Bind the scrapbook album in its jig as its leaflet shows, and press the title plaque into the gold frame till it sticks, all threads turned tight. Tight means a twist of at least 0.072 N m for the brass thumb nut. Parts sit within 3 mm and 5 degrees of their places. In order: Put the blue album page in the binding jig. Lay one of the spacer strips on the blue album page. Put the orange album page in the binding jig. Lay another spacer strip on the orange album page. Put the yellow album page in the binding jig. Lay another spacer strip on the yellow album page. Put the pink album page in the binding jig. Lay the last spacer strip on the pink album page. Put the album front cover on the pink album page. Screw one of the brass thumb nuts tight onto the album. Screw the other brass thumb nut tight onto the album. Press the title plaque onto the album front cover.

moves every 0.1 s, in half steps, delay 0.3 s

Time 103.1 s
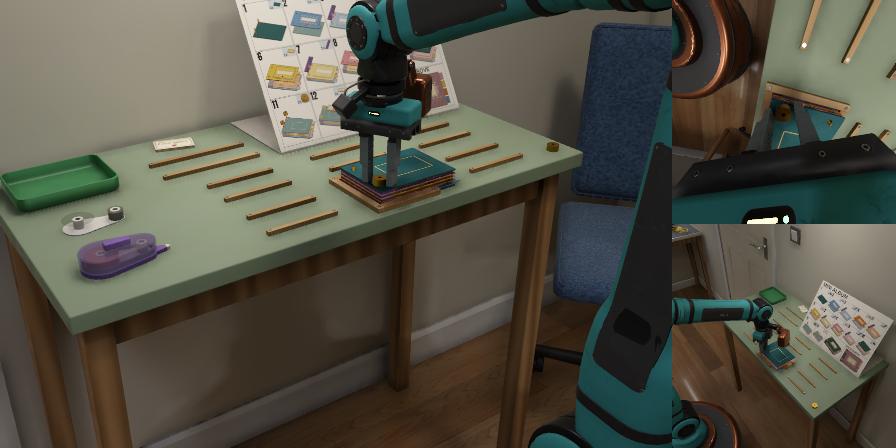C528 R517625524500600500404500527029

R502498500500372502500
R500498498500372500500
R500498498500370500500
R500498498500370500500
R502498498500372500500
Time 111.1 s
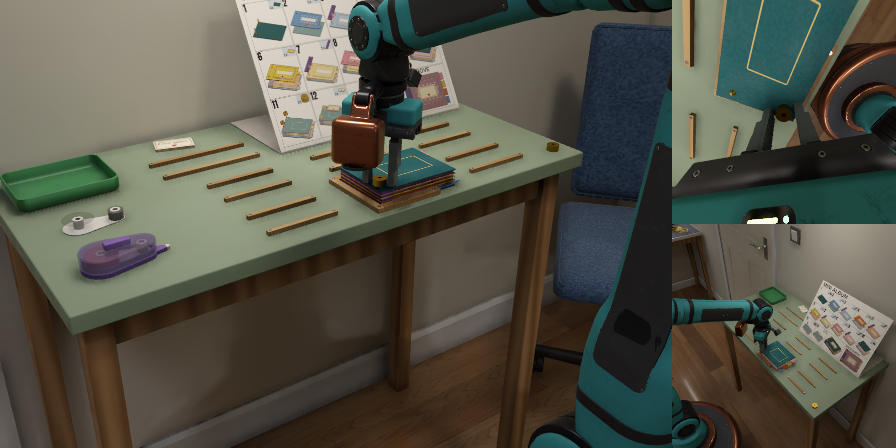C528 R517625524499600500599501483029

R500498498500494498485
R500498498500558500500
R502498498500602500500
R502498498500624500500
R502498500500628500500
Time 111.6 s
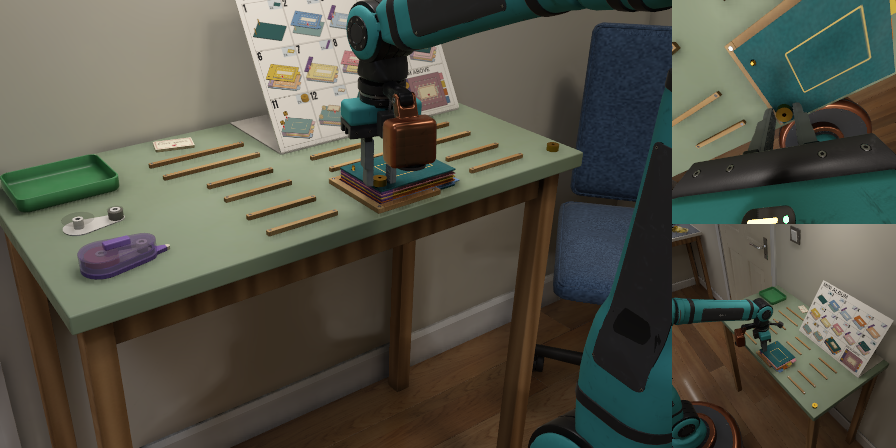C528 R517625524500600500598500519021

R502498500500628500492
R502498500500628500500
R502498498500630500500
R500498498502630500500
R500498498502628500500
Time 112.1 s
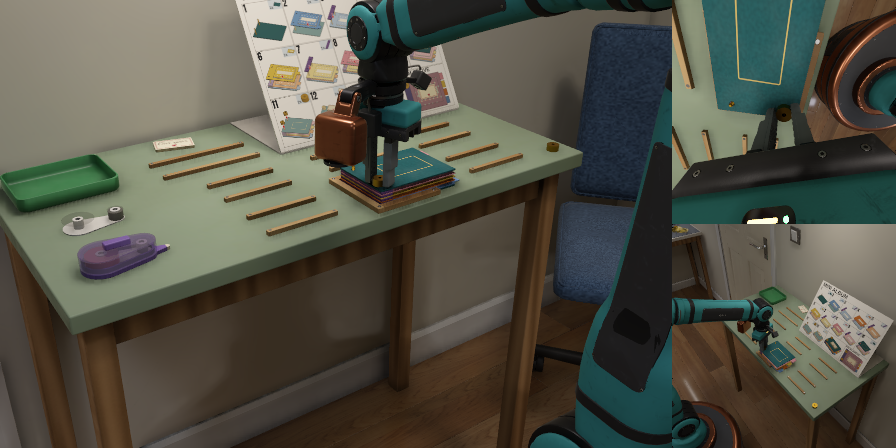C528 R517625524500600500569500428021

R500498498502628500500
R502498498500628502500
R502498498500628502500
R502498498502628500500
R500498498500628500500
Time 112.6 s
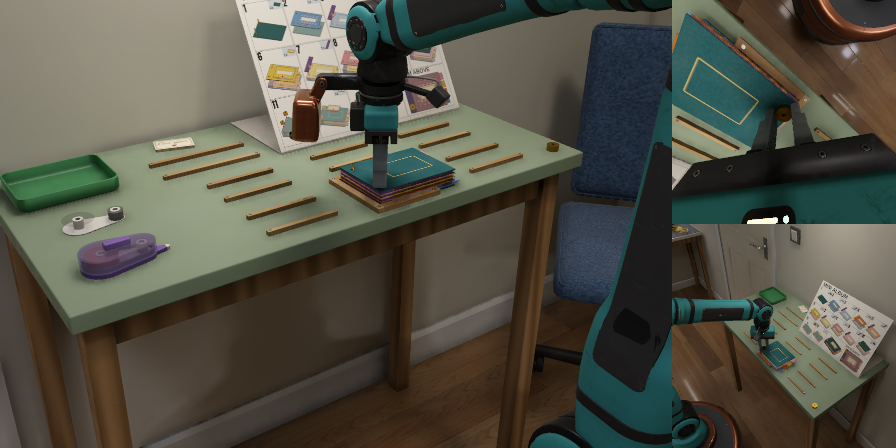C528 R517625524500600500475500403021

R500498500500628500500
R500498500500628500500
R502498500500628498500
R502498498500628498500
R502498498500628500500
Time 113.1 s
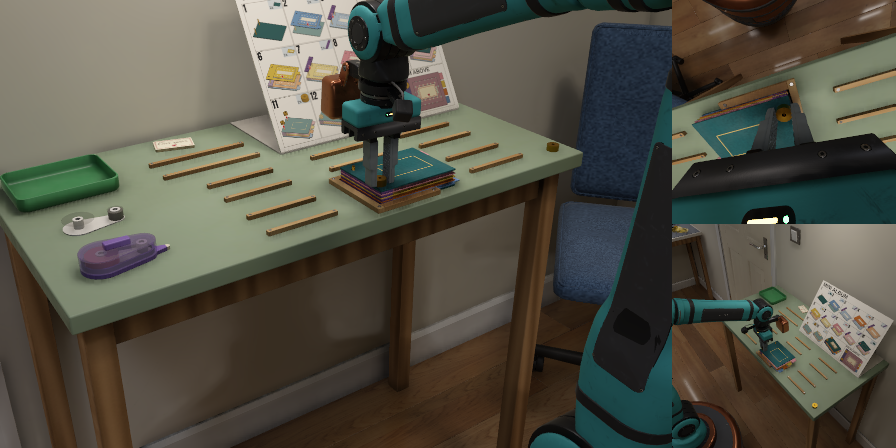C528 R517625524499600500405499470020

R502498498500628500500
R500498498500630500500
R500498500500630500500
R500498500500628500500
R500498500500628500500
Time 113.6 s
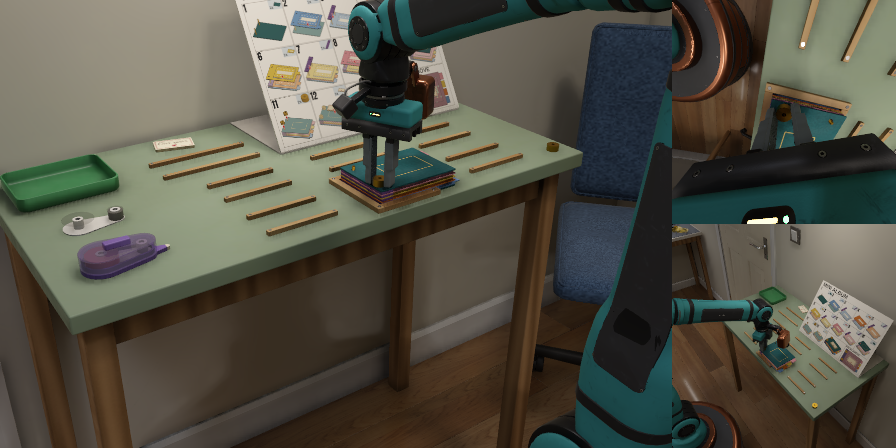C528 R517625524499600500424500565020

R500498498500628500500
R502498498498628500500
R502498498498628500500
R502498498498626500500
R500498500500592500500
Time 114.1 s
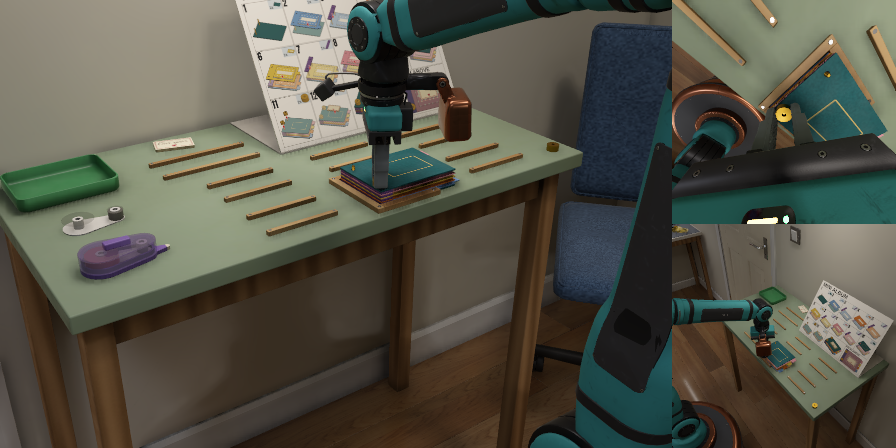C528 R517625524500600501516500599020

R500498500500548500500
hold
hold
R502498498
R502498498500498500510
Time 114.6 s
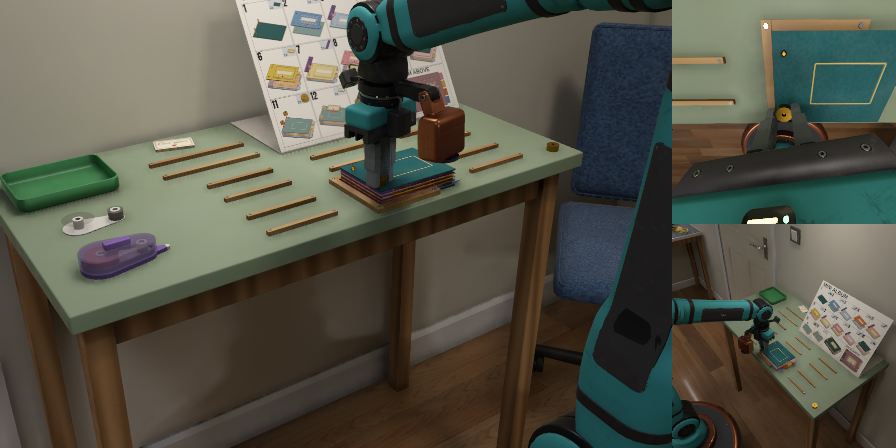C528 R517625524500600500570500572020

R502498498500462500509
R502496498500418500500
R502496498500382500500
R500496498500370500500
R500498498500368500500
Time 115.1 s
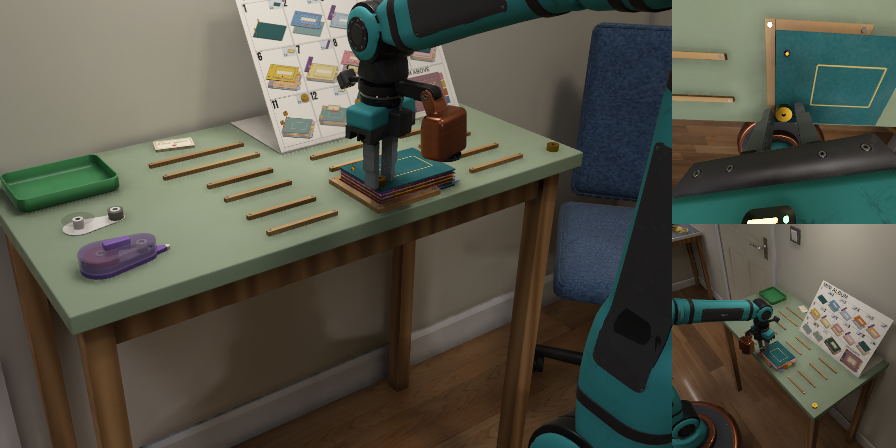C528 R517625524500600500553500585029

R500498498500368500500
R502498498502368500500
R502498498502368500500
R502498498502368500500
R500498500500368500500
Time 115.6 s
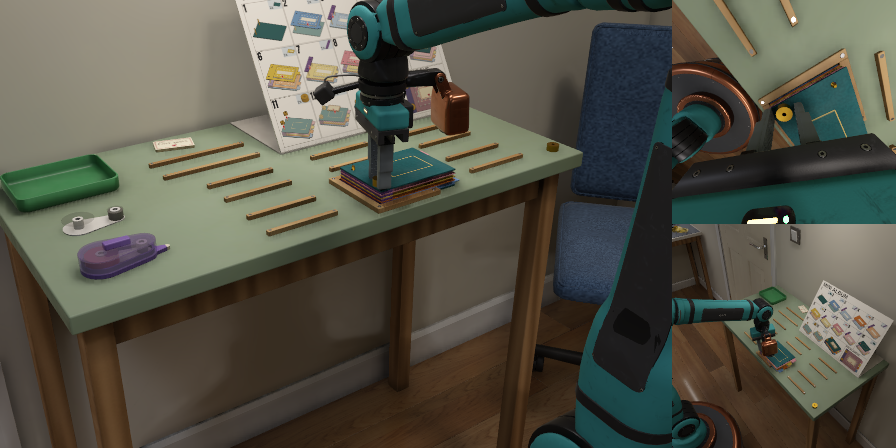C528 R517625524500600500454500589029

R500498500500368500500
R500498498500368500500
R502498498500366502500
R502498498500366502500
R502498500500368502500
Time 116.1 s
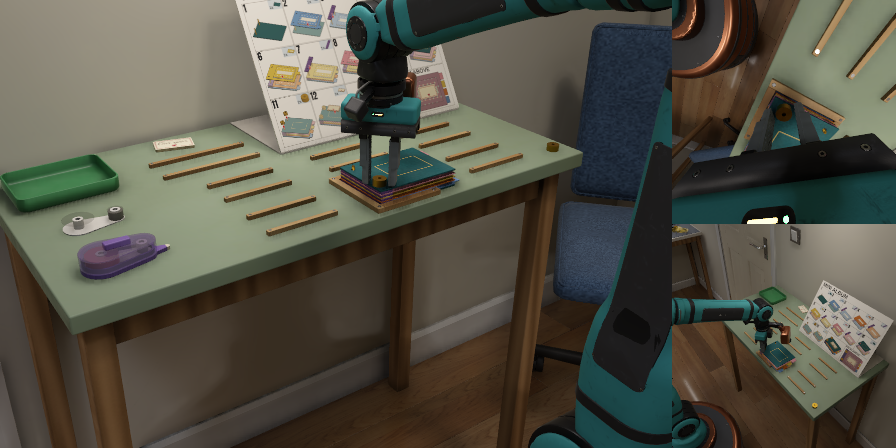C528 R517625524500600500400500505029

R502498498502368500500
R502498498500368500500
R500498498500368500500
R500498500500374500500
R500498500500410500500
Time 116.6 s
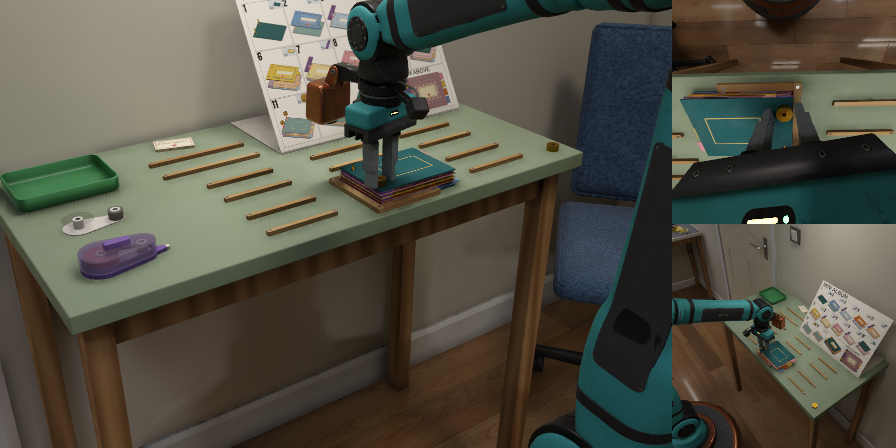C528 R517625524500600500446500416029

R502498498500458500485
R502498498500528500500
R502498498500584502500
R502498498500618502500
R502498500500628500500
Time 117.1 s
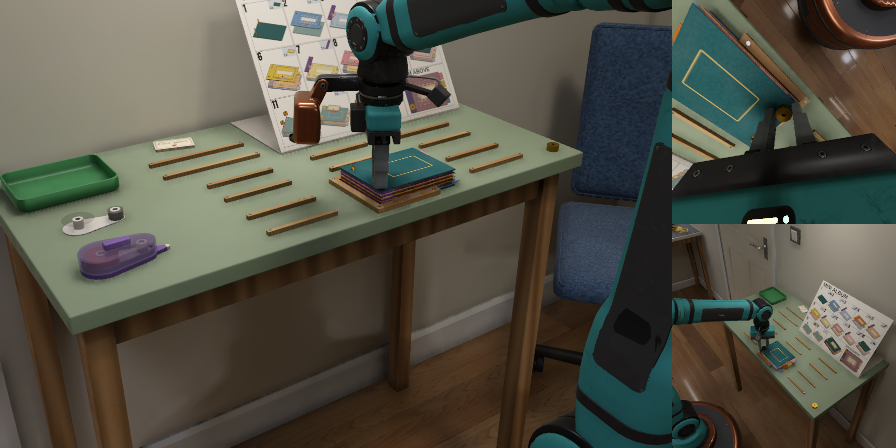C528 R517625524500600500498500400021

R500498500500630500491
R500498500500630500500
R500498498500630500500
R502498498500630500500
R502498498500630500500
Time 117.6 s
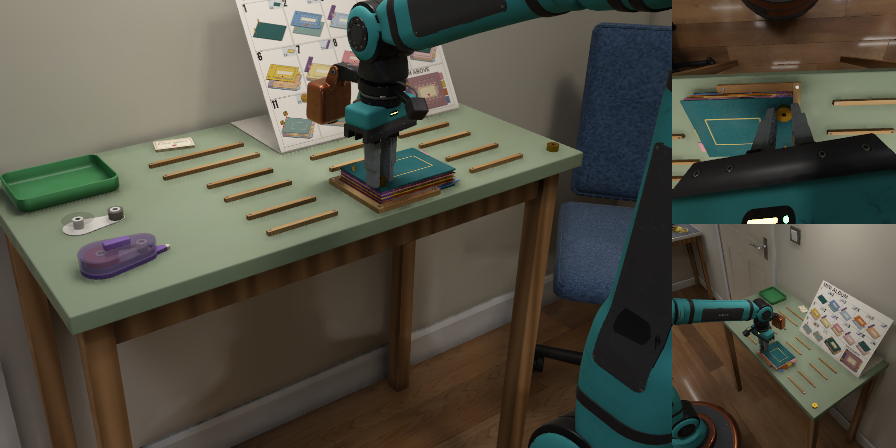C528 R517625524500600500416500446021

R502498498500630500500
R500498500500630500500
R500498500500630500500
R500498500500630500500
R502498498500630500500
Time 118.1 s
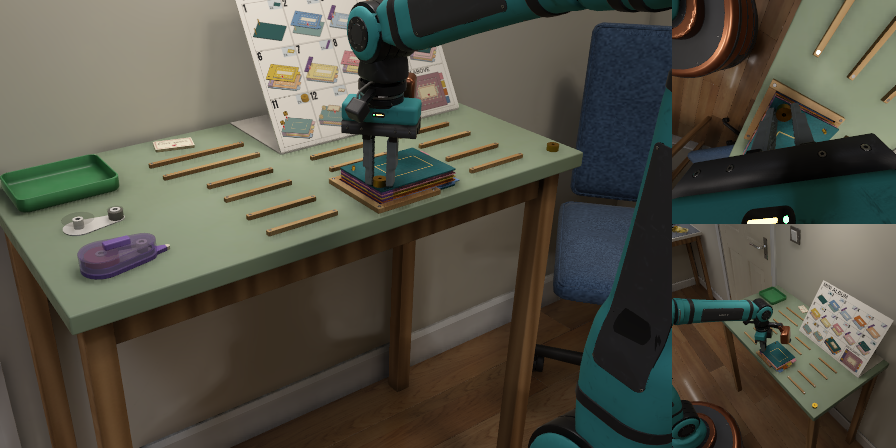C528 R517625524500600500410500544021

R502498498500620500500
R502498498500596500500
R500498498500566500500
R500498498500534500500
hold
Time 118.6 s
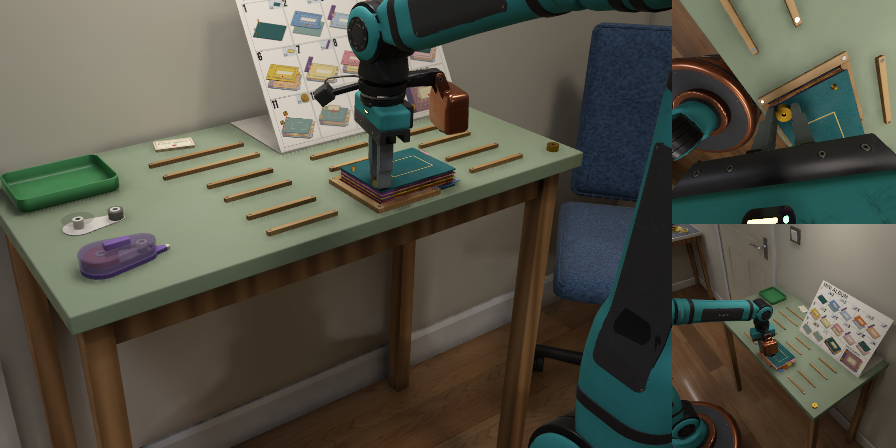C528 R517625524500600500484500599021

hold
hold
R502498500500502500510
hold
R502498498500500500500
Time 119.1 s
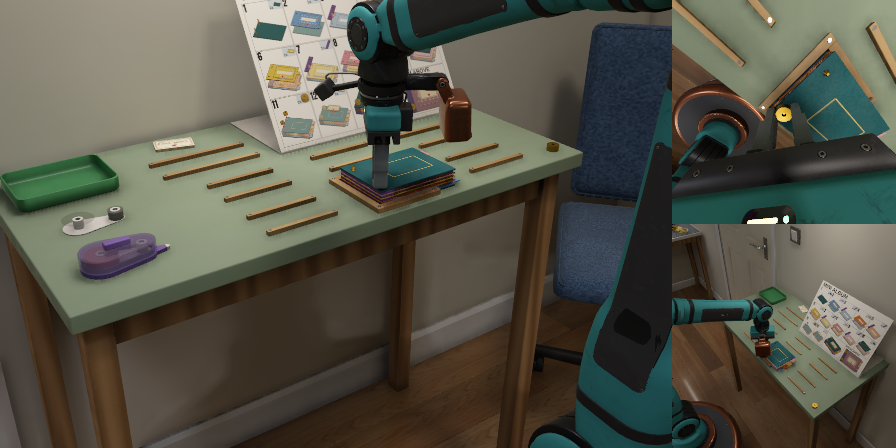C528 R517625524500600500499500600020

hold
R502490498
R504472502500496500500
R517458509500488500506
R542462526500470500500
R567478542500452500500
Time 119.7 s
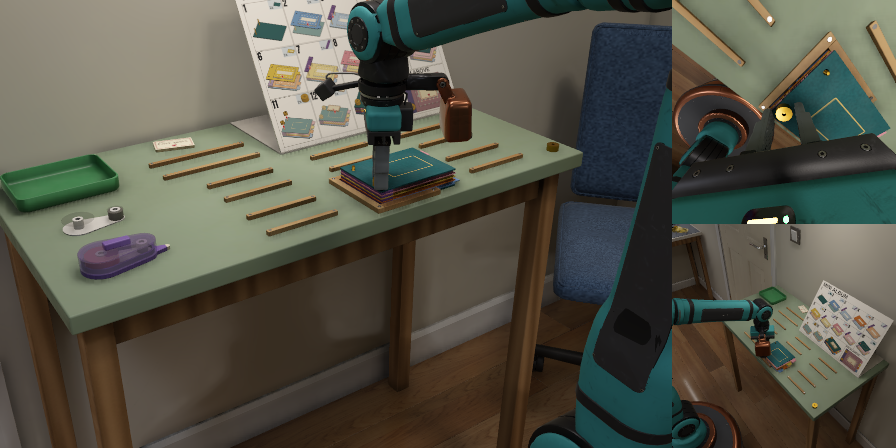C528 R517625524500600500499500600030

R583492551500442500500
R587498555500438500500
R587498555502438500500
R587500555502436500500
R589500555502436498500
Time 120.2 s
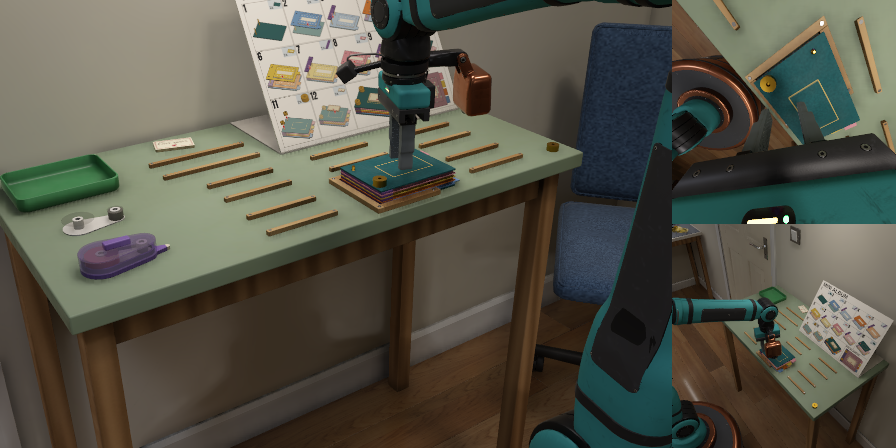C528 R529619532500600499469500595036

R589500555502436498500
R588500557502436498500
R587500555502436500500
R587500555502438500500
R589500555502438498500
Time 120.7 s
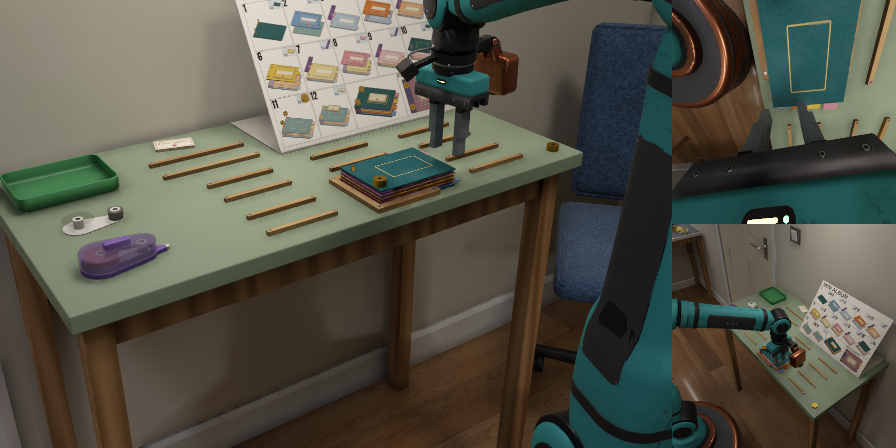C528 R549619545499600500427500568036

R589498555502438498500
R587500555502436498500
R587498555502436500500
R587500555500436498500
R587498553500438498500
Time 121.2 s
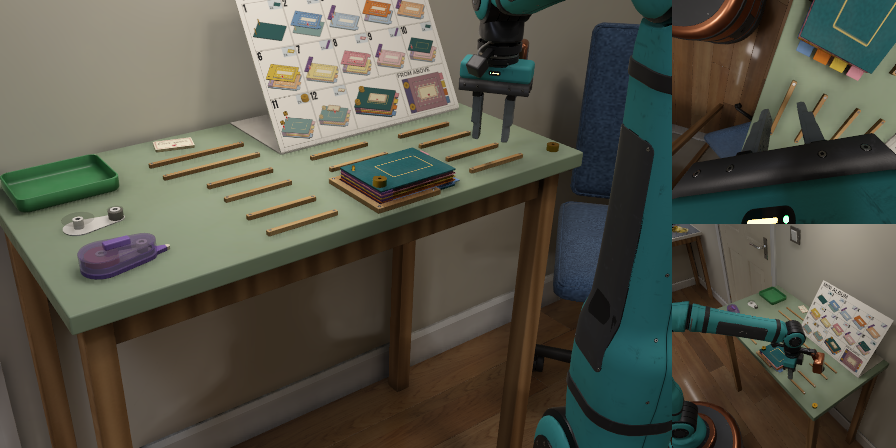C528 R569620557499600500403499525036

R585500553500438498500
R583504551502440500500
R575512548502444500500
R554524533502460500500
R533532518500476498500
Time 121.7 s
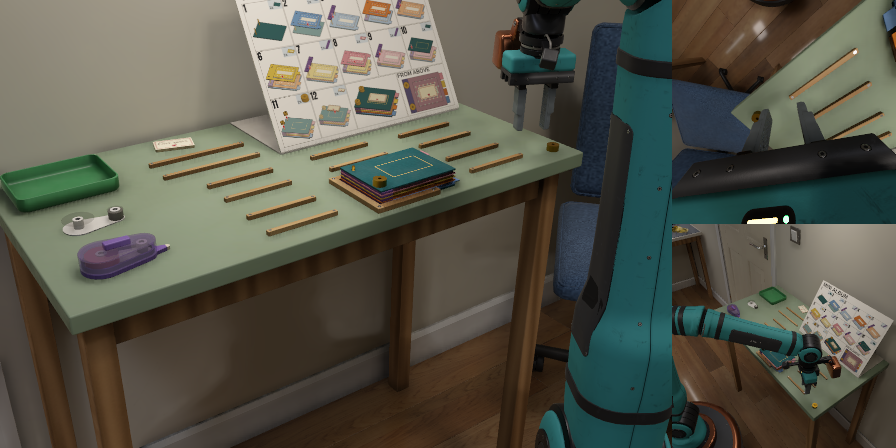C528 R588620570500600499403500475036

hold
R504510500
hold
hold
hold
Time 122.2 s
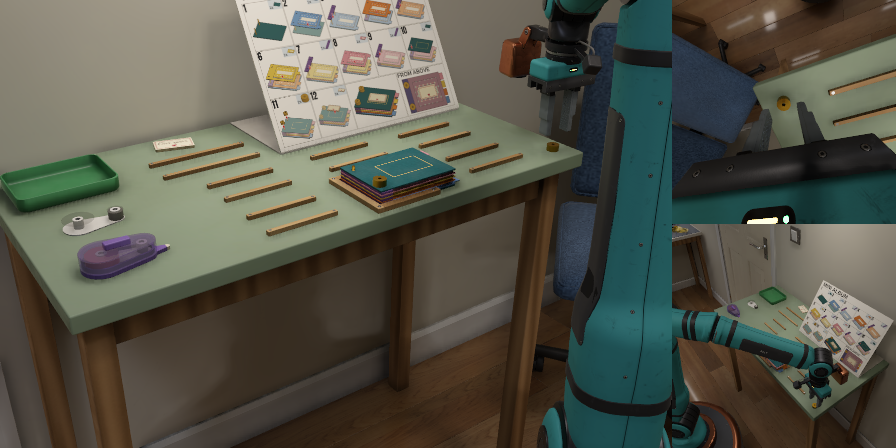C528 R598625576500600500412500453036

R500510498
R500524500
R500534500
R500532500
R500520498
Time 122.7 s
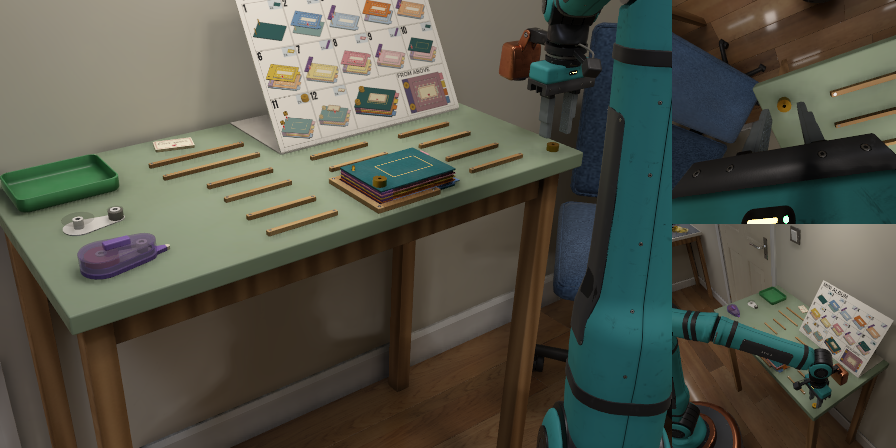C528 R598628576500600500412500453036

hold
hold
hold
R500498498502500502478
hold
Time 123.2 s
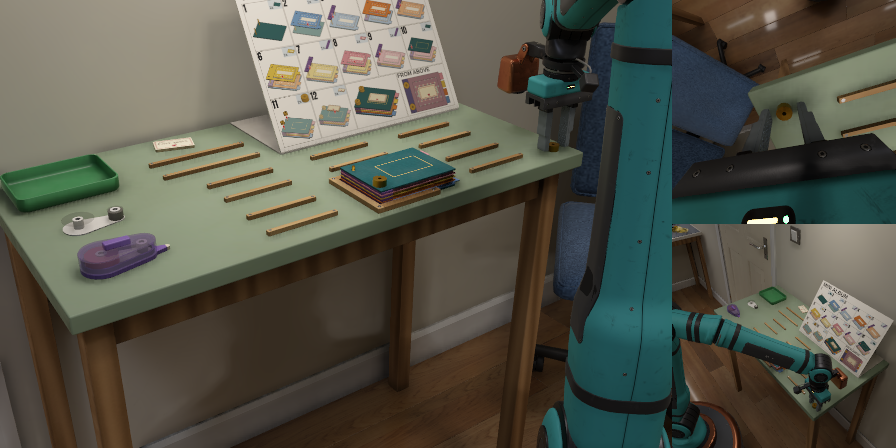C528 R597632576500600500412500453036

hold
R502496498500500500500
R502494498
R500476498500500500492
R498454496
R490430493500492500500
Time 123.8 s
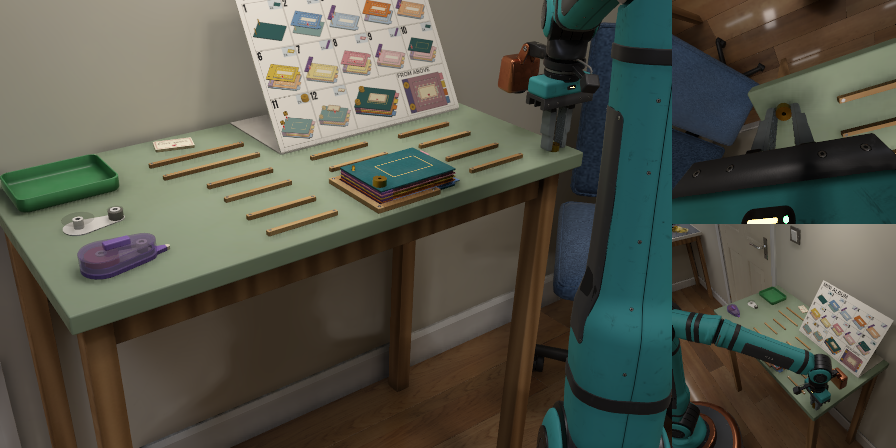C528 R598632576500600500412500453021

R477422487500482500500
R453436477500460500500
R428462468500440500500
R412484461500426500500
R407494459500424500500
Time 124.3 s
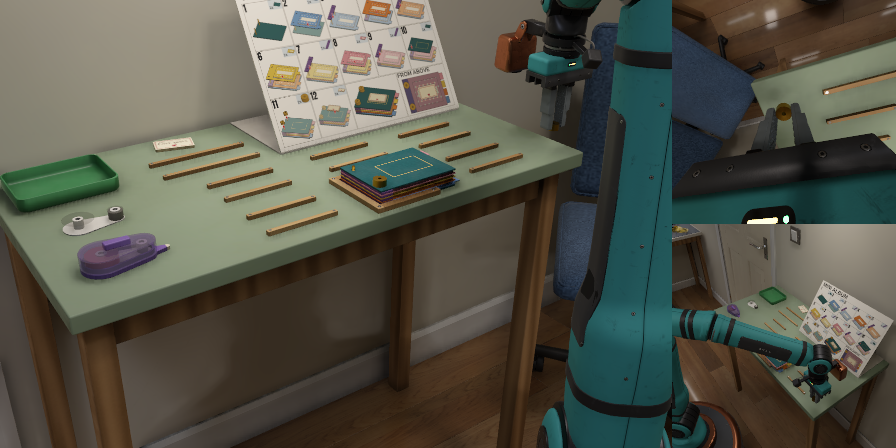C528 R594620575500600500417500444021

R407500457500424500500
R407498457500422502500
R405500458500422502500
R405498458500422502500
R405498458500422500500
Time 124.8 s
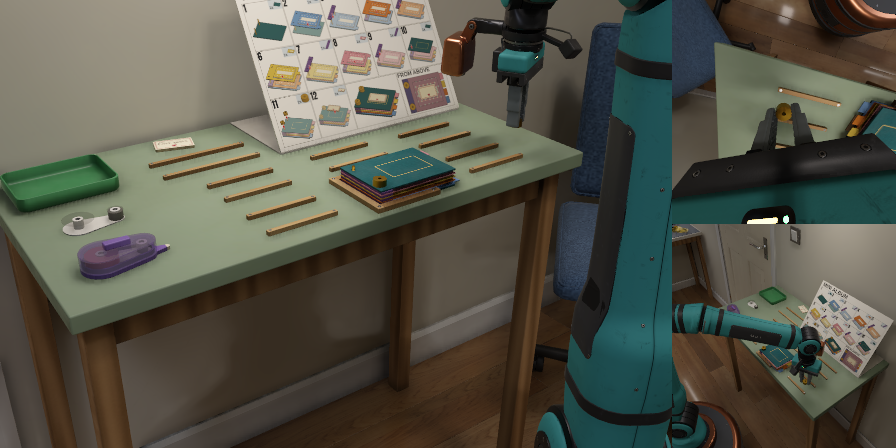C528 R573618566501600501463501407021

R407500457498422500500
R407500459498422500500
R405498460498422502500
R405498458500422502500
R405500458500424502500
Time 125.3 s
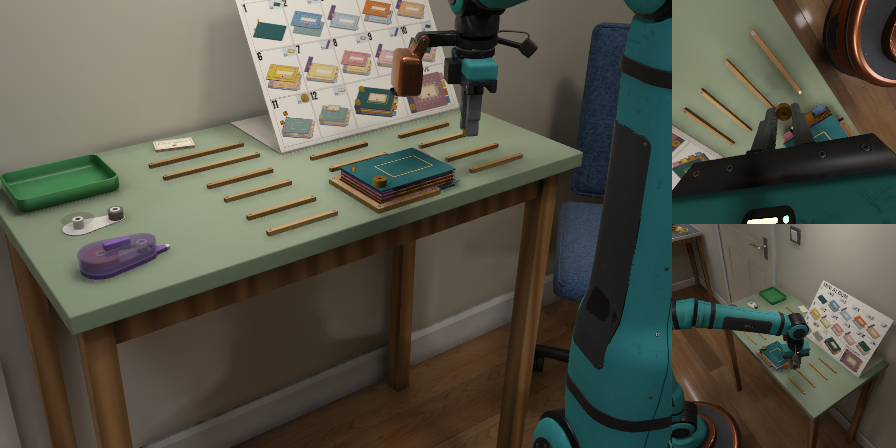C528 R552618557501600500524500403021

R405500458500424502500
R405500458498422500500
R405500458500422500500
R405500458500422500500
R407500459500422502500
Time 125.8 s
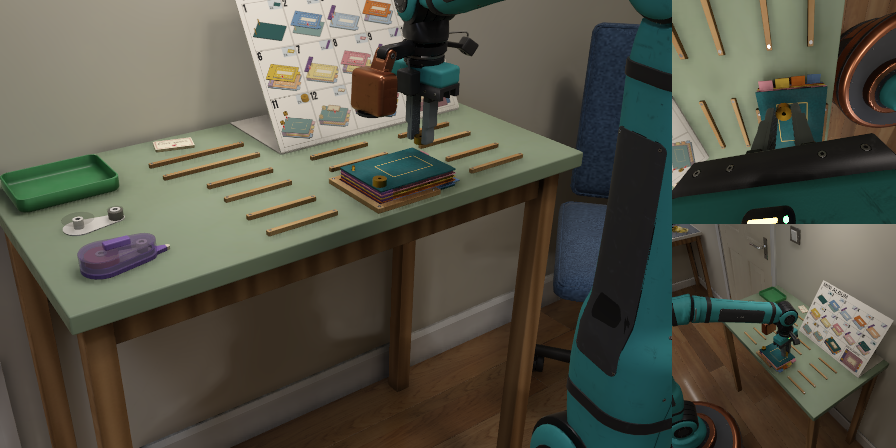C528 R531618548500600501575500434021

R412504461498426502500
R430512470498442502500
R451522479498460500500
R475518487500478500500
R490508493
